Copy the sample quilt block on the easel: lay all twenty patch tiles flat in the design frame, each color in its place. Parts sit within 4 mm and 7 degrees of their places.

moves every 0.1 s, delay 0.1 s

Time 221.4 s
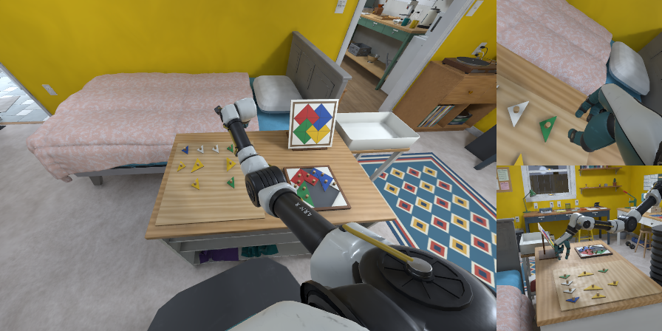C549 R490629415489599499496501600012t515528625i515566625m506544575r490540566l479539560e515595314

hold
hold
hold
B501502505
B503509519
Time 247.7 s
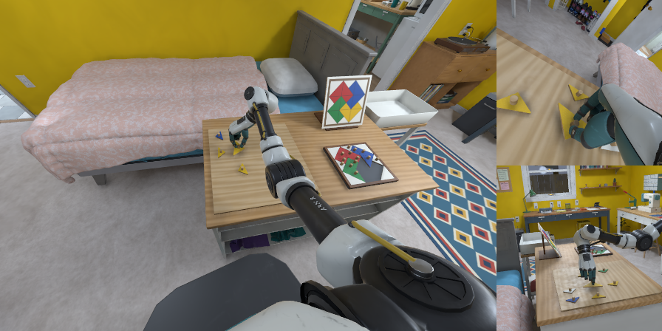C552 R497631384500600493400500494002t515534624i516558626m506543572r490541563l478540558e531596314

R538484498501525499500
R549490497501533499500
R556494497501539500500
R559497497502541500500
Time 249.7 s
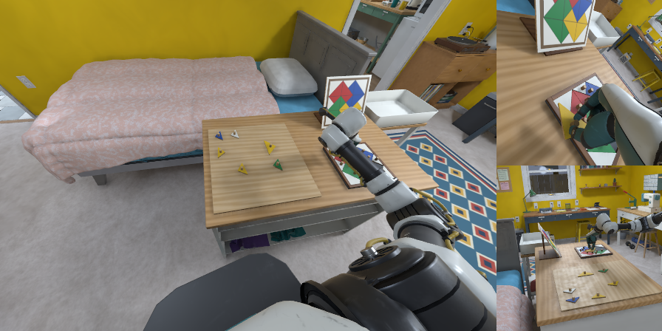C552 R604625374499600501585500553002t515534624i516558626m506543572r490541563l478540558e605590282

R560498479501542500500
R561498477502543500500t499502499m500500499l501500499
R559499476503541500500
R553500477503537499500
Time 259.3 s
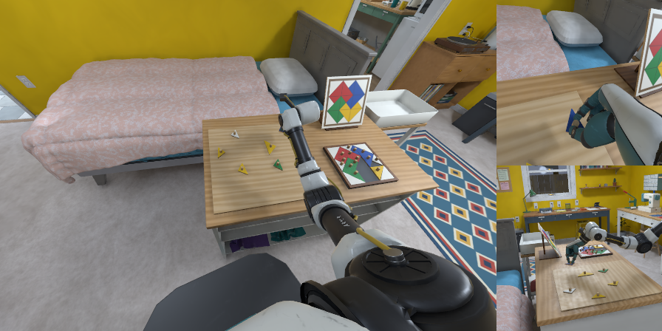C552 R553626410465591520551501586002t515533625i516557626m507544572r490541564l478540557e563608302

R572497502500497500500
R570497501501497500500
R561497500501497500500
R550498500
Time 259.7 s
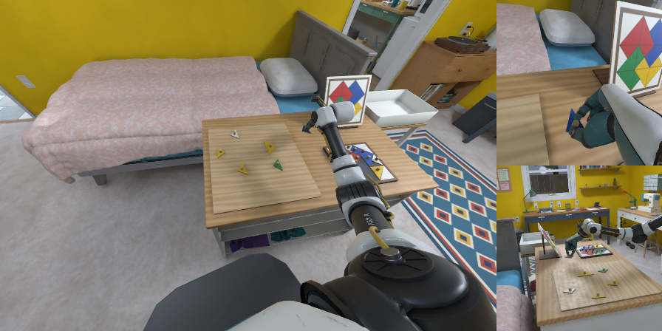C552 R582626411464591519547501588002t515533625i516557626m507544572r490541564l478540557e582598300

R534497500500499499500
R520498499500499499500
R508498499
hold
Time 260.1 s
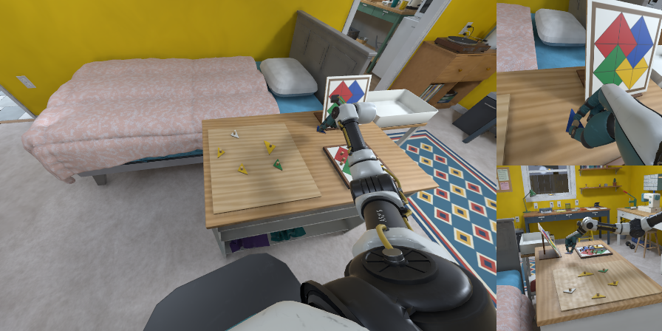C552 R597626411463591518545500590002t515533625i516557626m507544572r490541564l478540557e587592301

hold
R499497498
hold
B500502496
B500506483
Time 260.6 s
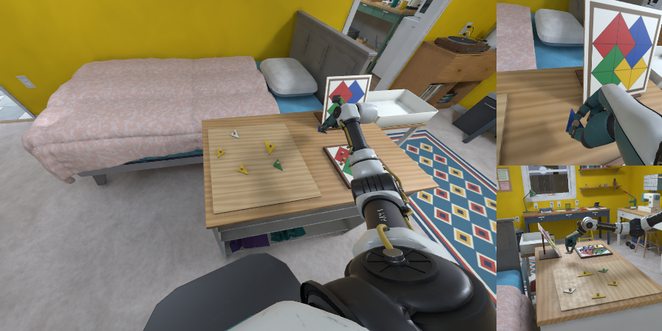C552 R598626411464591518544500590002t515533625i516557626m507544572r490541564l478540557e587592302

B501512465
B502518449
B502522438
B502523433
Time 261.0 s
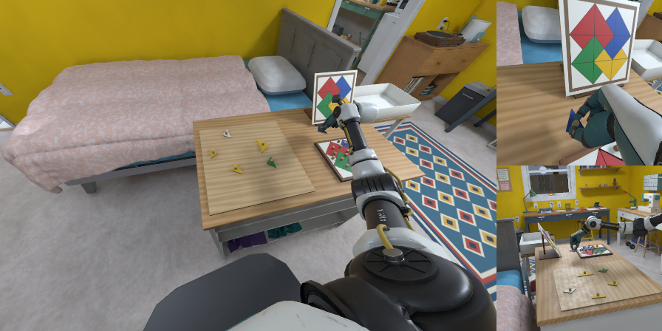C552 R598626411464591518544500590002t515533625i516557626m507544572r490541564l478540557e586592301

B502522436
B502519444
B501515459
B501508477
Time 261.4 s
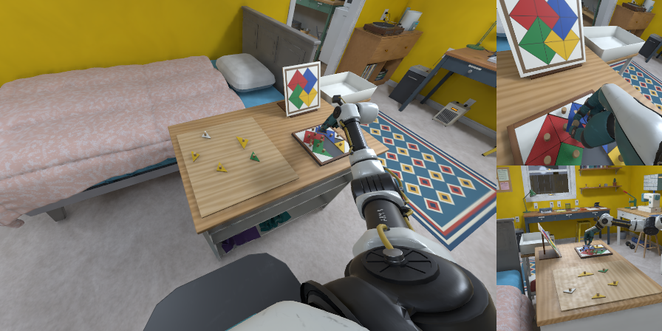C552 R598626412464591518545500590002t515533625i516557626m507544572r490541564l478540557e587592302

hold
hold
hold
hold
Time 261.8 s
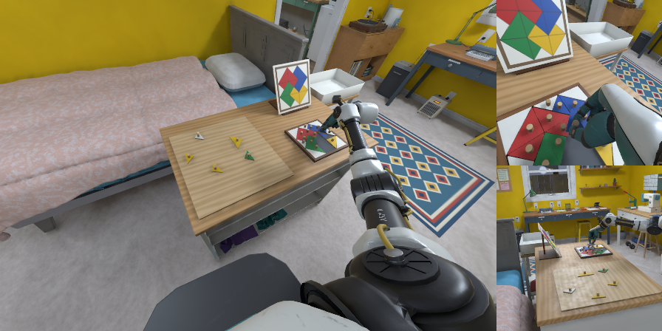C552 R598626412463591518545500590002t515533625i516557626m507544572r490541564l478540557e587592302

hold
hold
hold
hold
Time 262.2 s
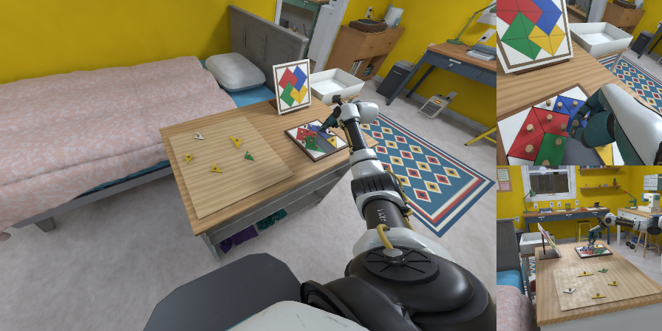C552 R598626411464591518544500590002t515533625i516557626m507544572r490541564l478540557e587592302

R502503499499499500500
R504507498498498500500
R505509498498498500500
R505508498499498500500
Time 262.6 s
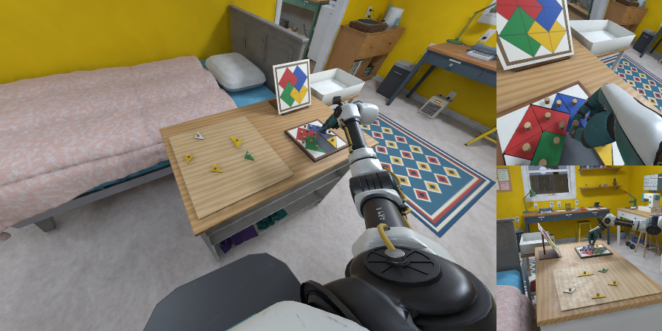C552 R599628411463592515543502590002t515533625i516557626m507544572r490541564l478540557e586591303

R503509498
R501510498
R499510498
R499506498
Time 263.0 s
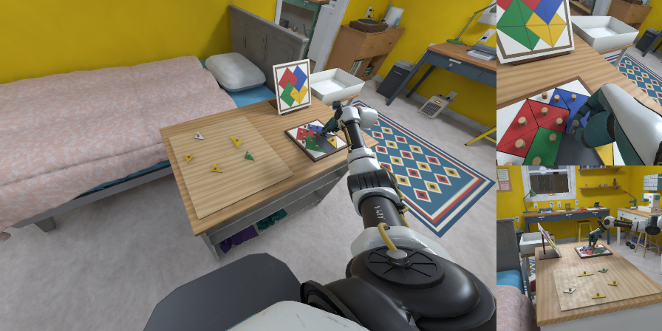C552 R601633411463592514542503591002t515533625i516557626m507544572r490541564l478540557e585591304

R499504498
R499503498
R499502500
R499501501t500503499i500498499m500500499
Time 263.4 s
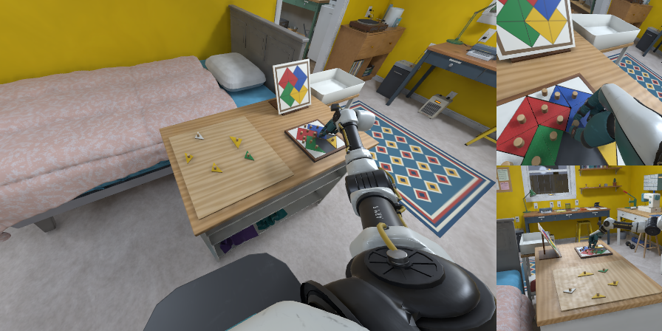C552 R600636411463592514542503591002t515533625i516557626m507544572r490541564l478540557e584592304

R499500501t500501500i500499500
Rt500499500i500501500m500500501
Rt500496500i500503500m500500501
R499497498500500500500t500495500i500505500
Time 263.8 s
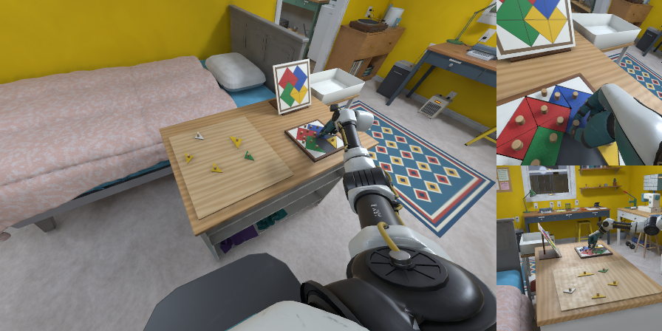C552 R601637412463592514542503591003t515533625i516558626m507544572r490541564l478540557e582591306

hold
Rt500499500i499503500m500500501r500500501l500500501
Rt500501500r500500502
R499496498
R499488498m500500501l500500501
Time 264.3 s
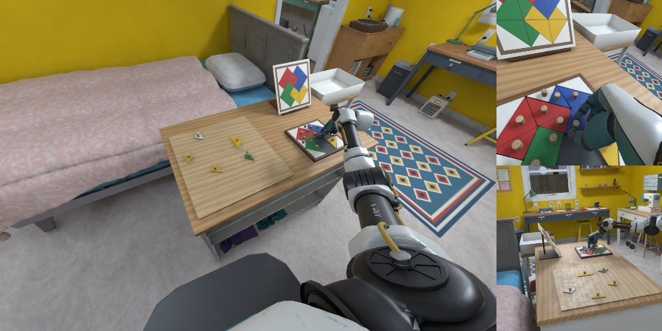C552 R600636412463592514542503591009t515529625i515563626m507544573r491540565l478540558e582591306

R498479498t500498500i500503500
R492474497
R484476497500499500500l501499501
R470483496500498501500
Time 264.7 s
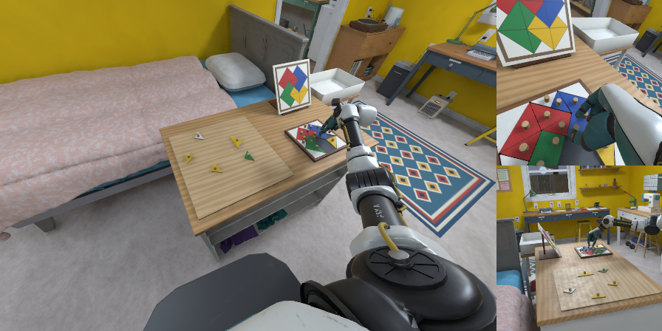C552 R599629412463592514542503591011t515528625i515565626m507544574r490541566l478540559e584590305

R456491496501497502500
R442497495501497502500
R433498495501496502500
R429498495501496502500
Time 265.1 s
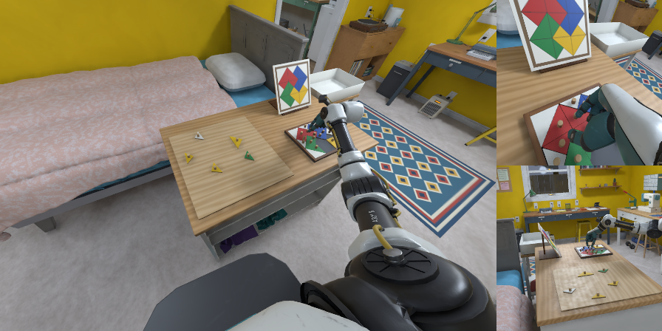C552 R580627411461591514538502592012t515528625i515565626m507544574r491540566l479539560e582596302

R428498495501496503500
R429498496501496503500
R429498495501496503500
R429498495502496502500
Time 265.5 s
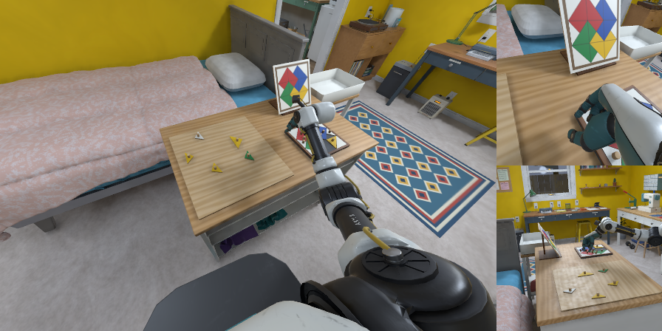C552 R552627410457589513533502594012t515528625i515565626m507544574r491540566l479539560e570605302

R428498495502496502500
R429498496501496502500
R428499495501496503500
R429499495501496503500
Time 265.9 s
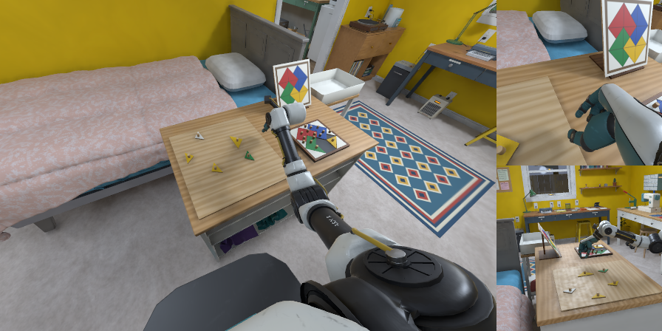C552 R524627409454588512528502596012t515528625i515565626m507544574r491540566l479539560e550610303

R429498495501496502500
R429497496501496502500
R428498495501496502500
R430499495501496502500
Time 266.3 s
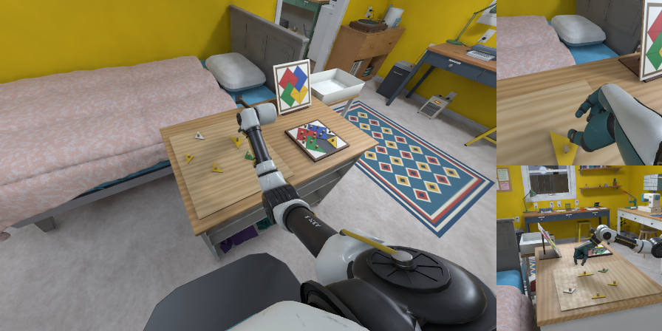C552 R495627407450586511523501597012t515528625i515565626m507544574r491540566l479539560e529610302

R430498495501496503500
R429498495501496503500
R431498495501497502500
R439499496501497502500
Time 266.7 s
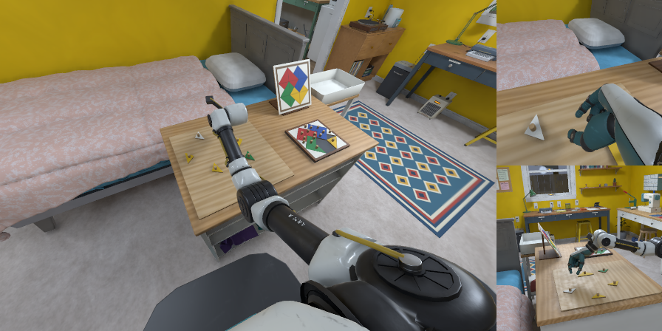C552 R467627406447584508517501599012t515528625i515565626m507544574r491540566l479539560e512604301

R451500496501497502500
R466506497
R480511497501499501500
R491509498
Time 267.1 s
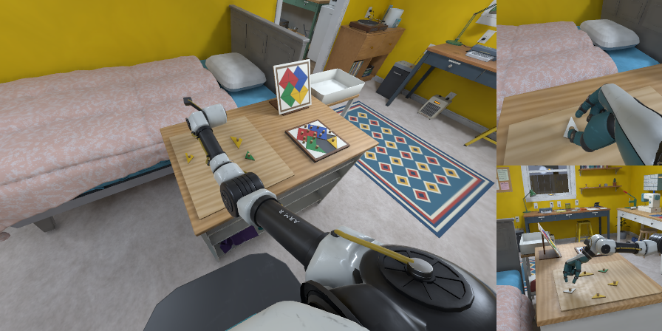C552 R449629405445583507514501599012t515528625i515565626m507544574r491540566l479539560e502595302

hold
hold
R500498499
hold
hold
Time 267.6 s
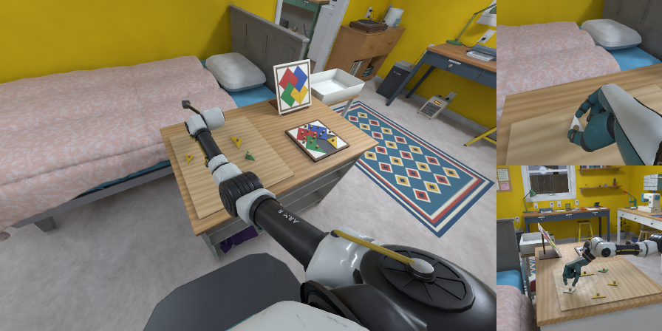C552 R448630405445583507514500599012t515528625i515565626m507544574r491540566l479539560e501595302

R500505499
R500511498
R500514498
R500510499t500507500i500495500
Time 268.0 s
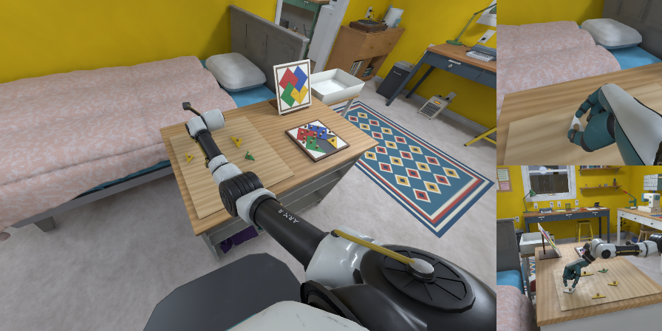C552 R448633405445583507514500599012t515528625i515565626m507544574r491540566l479539560e501595302

hold
R500500498t500507500i500494500
R500498498t500506500i501494500
Rt500506500i501494500
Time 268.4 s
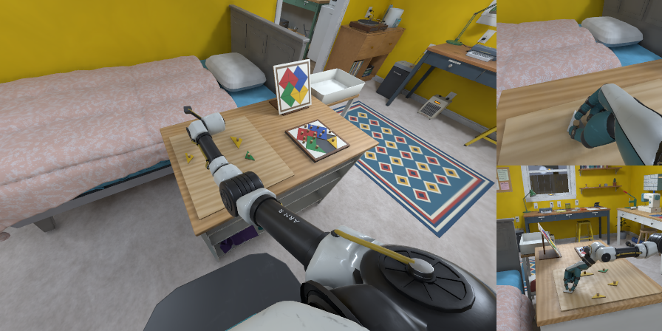C552 R448636405445583508514500599004t515534625i515561626m507544574r491540566l479539560e501595302

Rt500502499i500498499
R500497499t500503498i500497498m500500499r500500499l500500499
R500491499m500500498l500501498
R501483499r499500498
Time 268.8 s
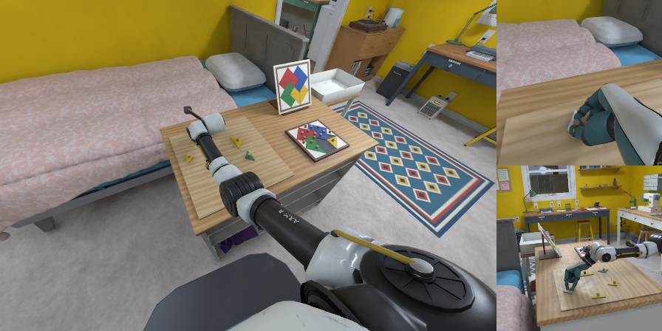C552 R448636405445583507514500599001t515535625i516559626m507544574r491540566l479539560e501595302

R506478498500502500500m500500498
R514478498500505499500
R527481499500509498500
R540484500499513497500
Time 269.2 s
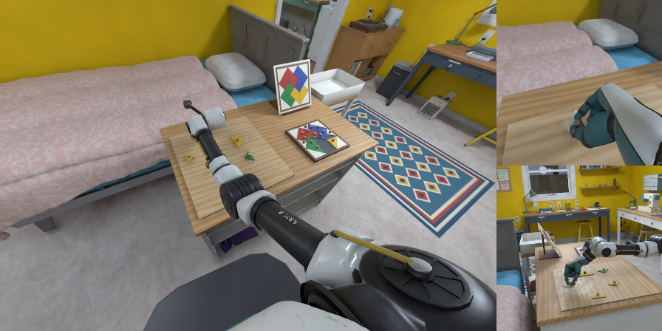C552 R450629405445583509517500599001t515535624i516559625m507544572r490540564l479540558e501597301

R554490500499518496500
R562494500499521496500
R565498499498522496500
R567498498498523497500
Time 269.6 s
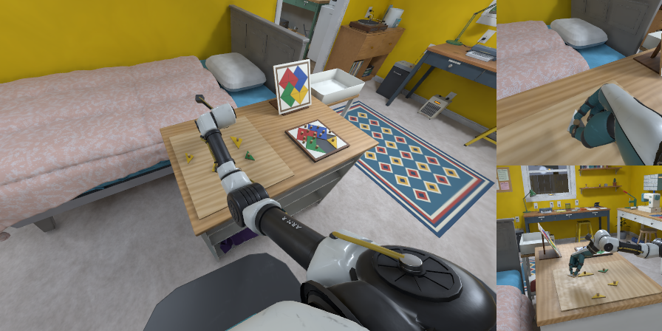C552 R470625406452585520538500592001t515535624i516559625m507544572r490540564l479540558e507604298

R567498497498523497500
R566498496498523497500
R566498495498523497500
R566498494499522498500
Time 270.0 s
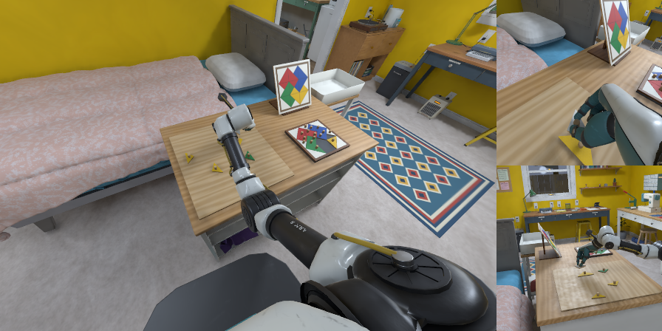C552 R497625405463588531565501576001t515535624i516559625m507544572r490540564l479540558e516610297

R566499492499522499500
R567498491499523499500
R566498490499522499500
R566498490500522499500
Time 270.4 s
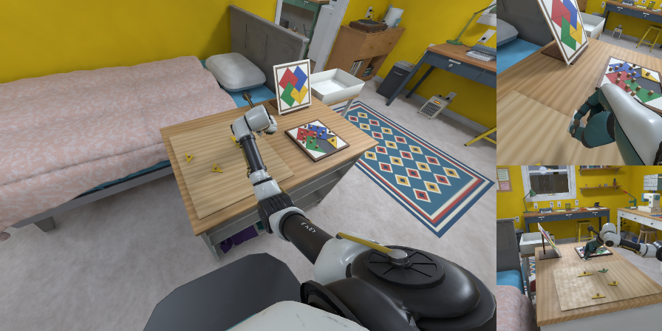C552 R524625403475589539585501553001t515535624i516559625m507544572r490540564l479540558e528614297

R566498489501521500500
R564499488501521500500
R564499488502520500500
R564499487502520500500
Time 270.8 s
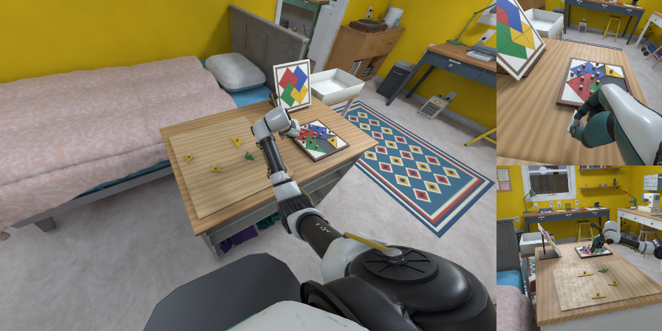C552 R551625399488588545597500525001t515535624i516559625m507544572r490540564l479540558e543615297

R565498487503519500500
R565498486503519500500
R565498486504519499500
R563498487504518499500
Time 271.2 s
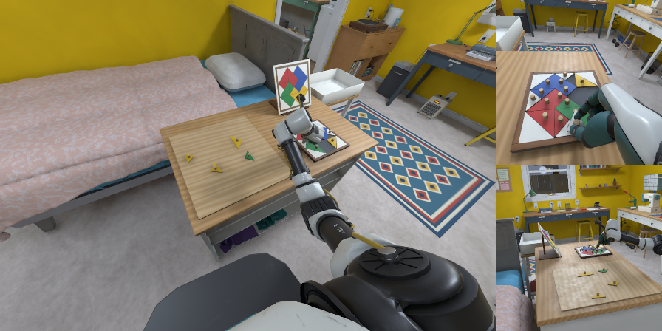C552 R577626394500586550600500499001t515535624i516559625m507544572r490540564l479540558e560614296

R555499488503516499500
R546502490503513499500
R531508493502509499500
R519512495501506499500
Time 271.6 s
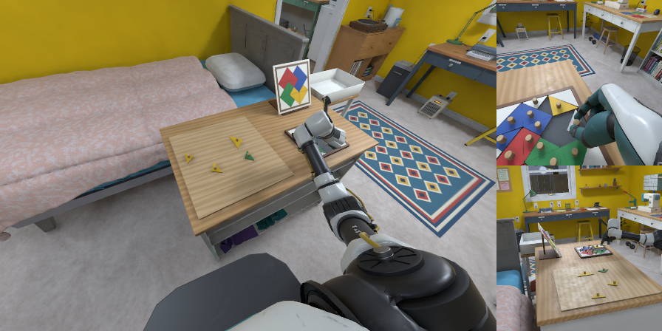C552 R600626390513584553597500477001t515535624i516559625m507544572r490540564l479540558e574610293

R508509497
R502503498
hold
Rt501503500i500497500r500500499l500500499
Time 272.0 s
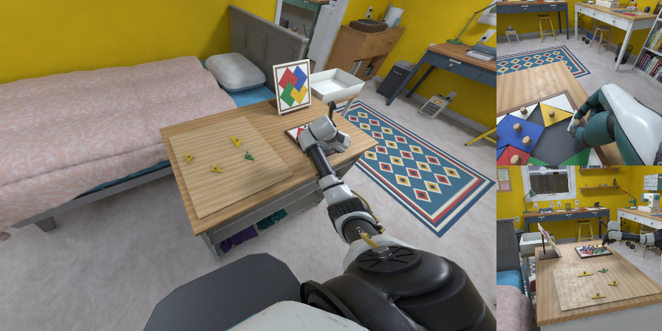C552 R606630389516583553596500472001t515535624i516559625m507544572r490540564l479540558e576610292

hold
R499501499501499501500
R499507499502498502500
R500509499502498502500
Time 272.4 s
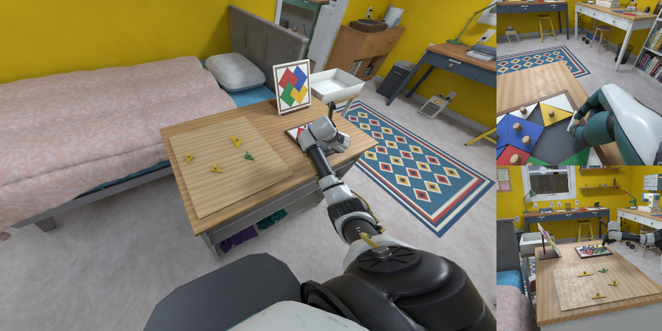C552 R605631389515583554596500472001t515535625i516559626m507544572r490540563l478540557e576610292

R500508499
R500505499
R499504499
R499503499
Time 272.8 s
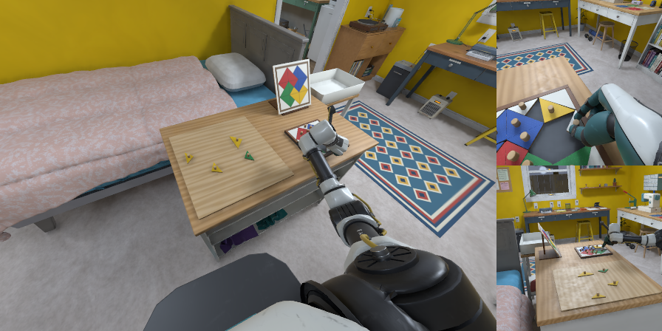C552 R605635389513582555597502474001t515535625i516559626m507544572r490540563l478540557e577611290

R500502497
R501501497t500502499i500498499
Rt500501500i500501500
Rt500498500i500503500
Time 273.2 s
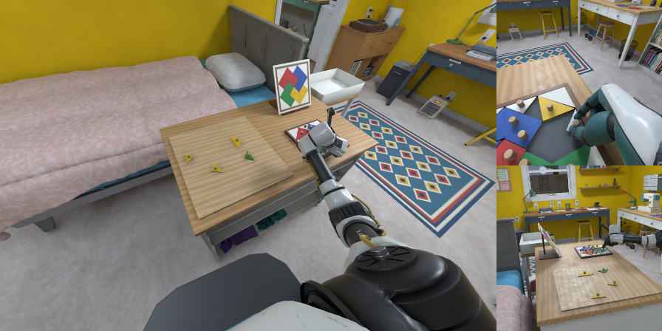C552 R606636389513582555597502474001t516535625i516559626m507544572r490540563l478540557e577611290

Rt500496500i499505500
Rt500494500i499505500m500500501r500500501l500500501
Rt500496500i500503500m500500502r500500502
Ri500501500l500500502
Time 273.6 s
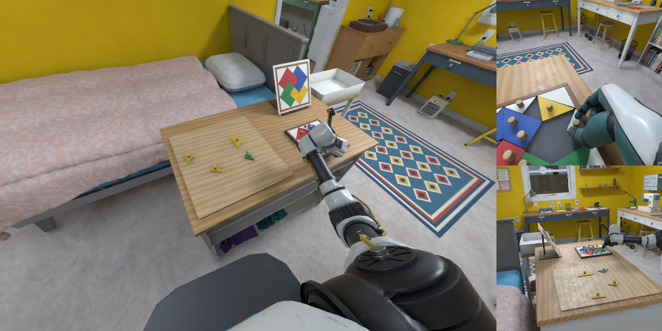C552 R606636389513582555596502474007t515532625i515563626m507544572r490540563l478540557e577611289

Rt500500499i500499500r500500502
R499493499l501500501
R499483499m499500501
R496476498501498500500t500498500i500502499l501499501
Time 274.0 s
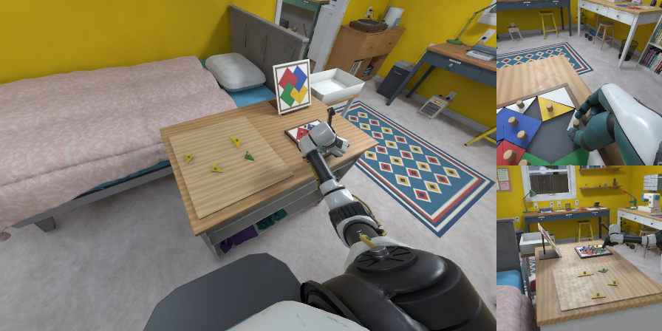C552 R606635389513582555597502474009t515530624i515563626m507544573r490540566l478540559e577611290

R491474496501494500500
R482480492500487500500
R471485489499479500500
R458491486499471500500
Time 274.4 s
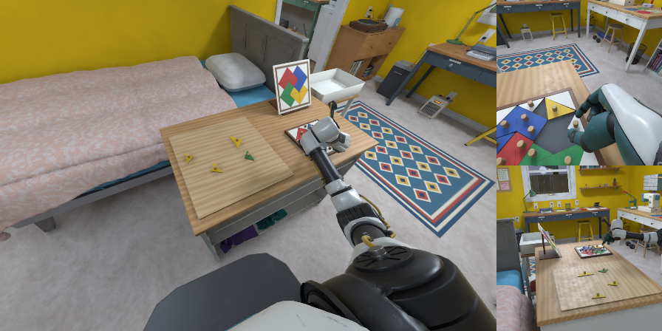C552 R601627387506582557599502486011t515528624i515565625m506544574r490540566l479539560e582610288

R449494484499464500500
R444495482499459500500
R442495483499458500500
R442496484500458500500
